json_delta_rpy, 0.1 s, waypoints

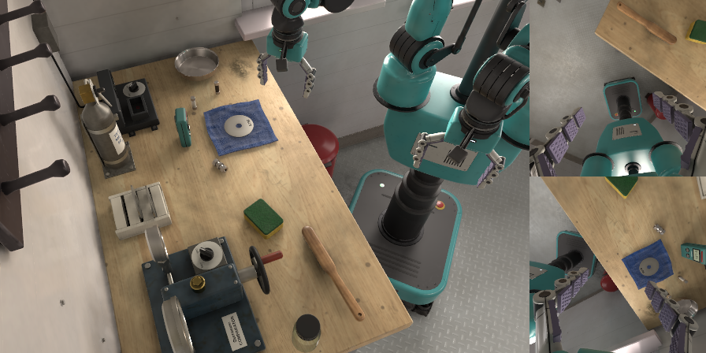R 323 -444 260, -5 -2 -100, 3 -100 2, 102. L 461 -25 296, 0 0 -100, 0 -100 0, 116. Camera 1096 -148 1032, -53 -24 -81, -41 91 0

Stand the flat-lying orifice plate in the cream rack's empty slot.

{"right": {"position": {"x": -1.6, "y": -28.6, "z": -30.8}, "rotation": {"roll": -3.8, "pitch": 11.9, "yaw": 8.2}}, "left": {"position": {"x": 0.8, "y": -0.4, "z": 0.2}}}
